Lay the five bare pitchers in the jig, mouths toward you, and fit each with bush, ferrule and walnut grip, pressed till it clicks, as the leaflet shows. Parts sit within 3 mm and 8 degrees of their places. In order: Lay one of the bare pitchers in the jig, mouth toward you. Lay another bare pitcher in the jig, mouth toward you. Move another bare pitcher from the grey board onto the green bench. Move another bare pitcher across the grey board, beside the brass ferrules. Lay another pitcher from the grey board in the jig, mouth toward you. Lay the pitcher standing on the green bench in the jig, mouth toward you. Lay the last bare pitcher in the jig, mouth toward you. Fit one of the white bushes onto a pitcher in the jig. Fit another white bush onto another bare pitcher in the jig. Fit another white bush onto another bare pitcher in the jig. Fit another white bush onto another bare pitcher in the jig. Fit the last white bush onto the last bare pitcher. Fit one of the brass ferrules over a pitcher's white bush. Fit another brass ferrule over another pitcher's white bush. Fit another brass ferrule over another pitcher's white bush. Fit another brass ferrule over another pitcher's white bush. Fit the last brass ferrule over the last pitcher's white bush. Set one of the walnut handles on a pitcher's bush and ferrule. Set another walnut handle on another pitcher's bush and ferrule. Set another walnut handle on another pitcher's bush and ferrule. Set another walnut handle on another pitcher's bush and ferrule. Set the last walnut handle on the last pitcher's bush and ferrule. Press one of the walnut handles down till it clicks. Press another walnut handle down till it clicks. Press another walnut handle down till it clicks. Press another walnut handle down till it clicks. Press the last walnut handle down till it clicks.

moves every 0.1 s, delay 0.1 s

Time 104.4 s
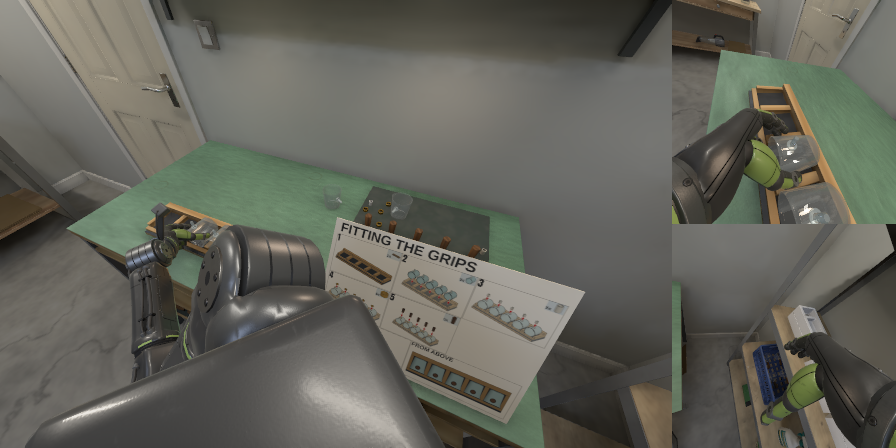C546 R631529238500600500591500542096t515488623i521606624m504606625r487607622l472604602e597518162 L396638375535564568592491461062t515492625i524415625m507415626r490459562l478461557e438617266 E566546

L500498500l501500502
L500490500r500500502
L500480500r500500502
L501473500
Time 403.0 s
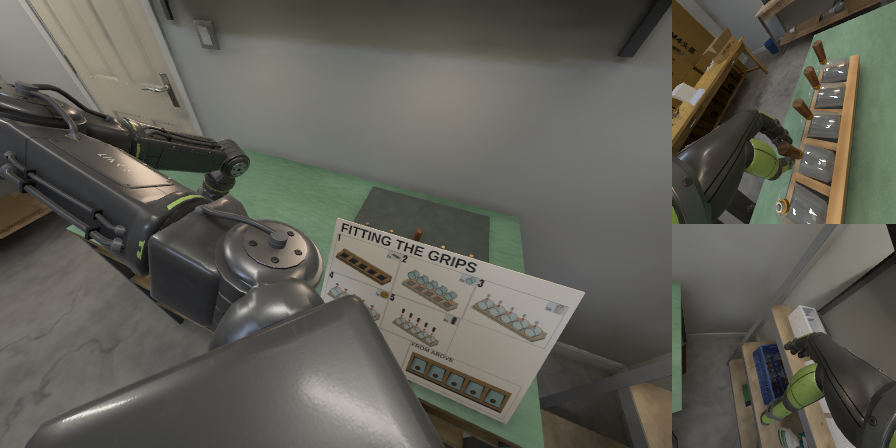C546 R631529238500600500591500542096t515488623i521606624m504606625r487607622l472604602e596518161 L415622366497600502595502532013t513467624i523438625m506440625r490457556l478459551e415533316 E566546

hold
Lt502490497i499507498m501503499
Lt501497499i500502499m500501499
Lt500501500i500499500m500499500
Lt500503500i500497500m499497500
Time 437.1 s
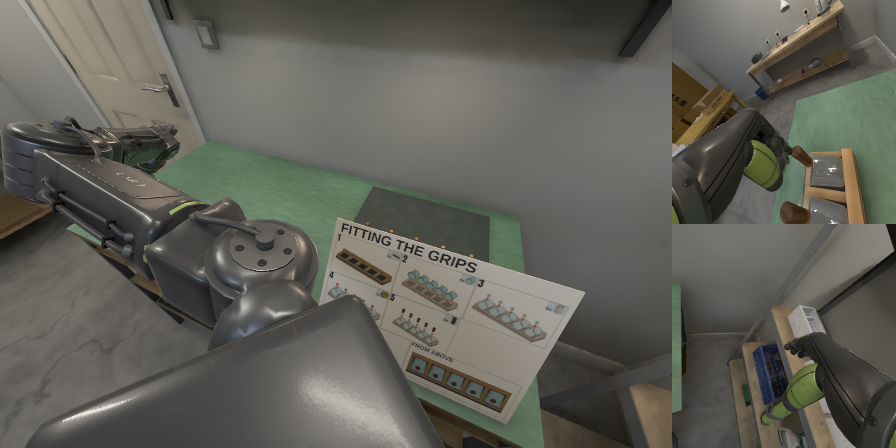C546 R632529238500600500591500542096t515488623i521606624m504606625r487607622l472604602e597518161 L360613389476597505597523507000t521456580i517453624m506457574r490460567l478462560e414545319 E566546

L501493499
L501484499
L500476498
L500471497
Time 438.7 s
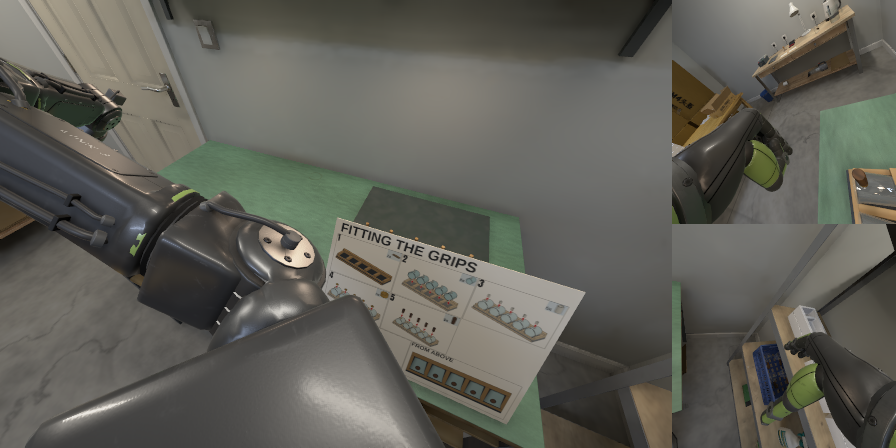C546 R631529238500600500591500542096t515488623i521606624m504606625r487607622l472604602e596518161 L352586371476597505597523507000t521456580i517453624m506457574r490460567l478462560e418516305 E566546

hold
hold
hold
Lt500500502i499496501
Lt499502517i498482504m499499511
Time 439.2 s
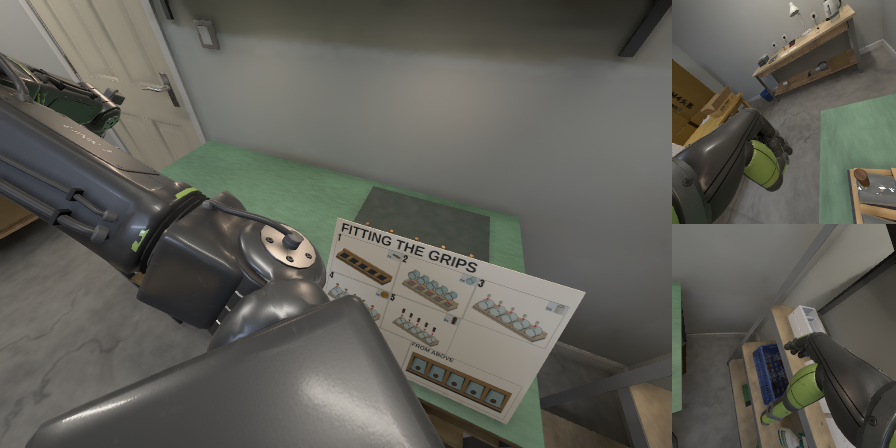C546 R631529238500600500591500542096t515488623i521606624m504606625r487607622l472604602e597518161 L352586371476597505597523507000t521456581i517453624m506457574r490460567l478462560e418516305 E566546

Lt497519538i501462505m499489532
Lt495542541i505449501m499461547
Lt496552524i504459497m501441537l501499500
Lt497539506i503480497m501450517
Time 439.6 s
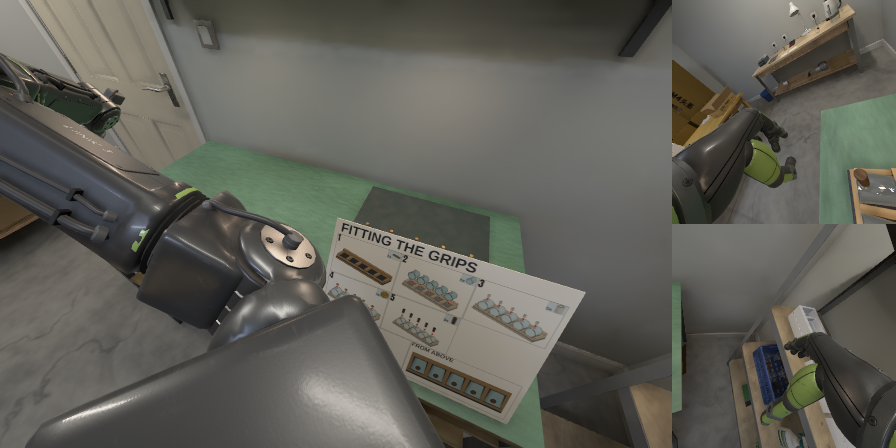C546 R631529238500600500591500542096t515488623i521606624m504606625r487607622l472604602e597518161 L352586371476597505597523507065t516493626i520405627m505421623r490460567l478461560e418516305 E566546

Lt499517498i504489497m501476503
Lt500506498m501491499
Li502496499
hold
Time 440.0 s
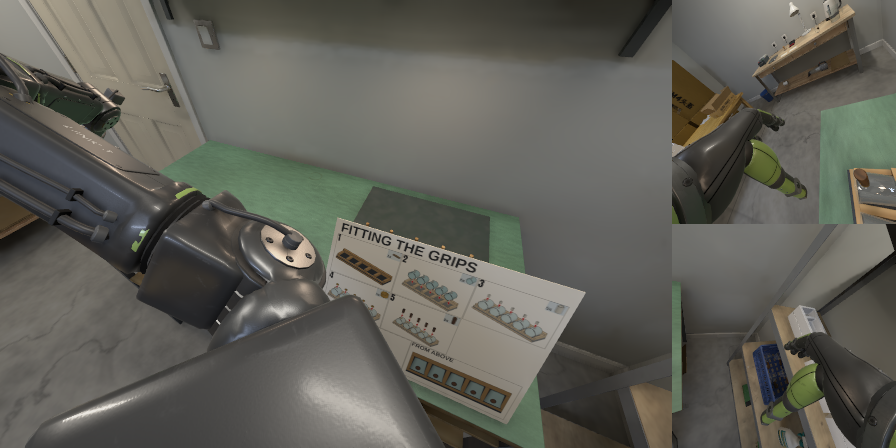C546 R631529238500600500591500542096t515488623i521606624m504606625r487607622l472604602e597518161 L352586371476597505597523507096t515511623i524394624m507395626r490460567l479461560e418516305 E566546

Lm500499500
Lt500501500
hold
hold
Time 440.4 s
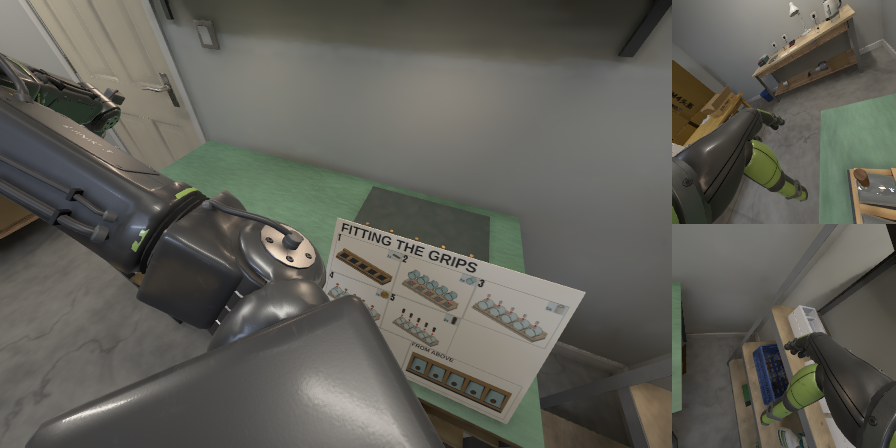C546 R631529238500600500591500542096t515488623i521606624m504606625r487607622l472604602e597518161 L352586371476597505597523507096t515513623i524394624m507394625r490460567l479461560e418516305 E566546

hold
hold
hold
hold
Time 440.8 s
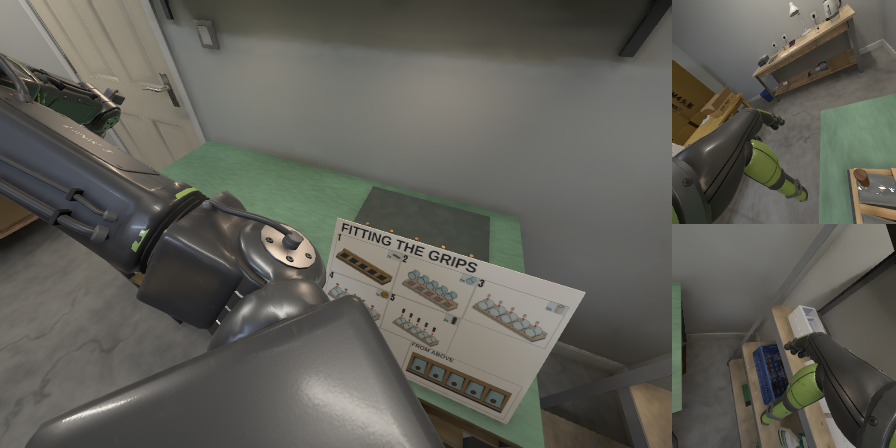C546 R631529238500600500591500542096t515488623i521606624m504606625r487607622l472604602e597518161 L352586371476597505597523507096t515513623i524394624m507394625r490460567l479461560e418516305 E566546

hold
hold
hold
hold
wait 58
done
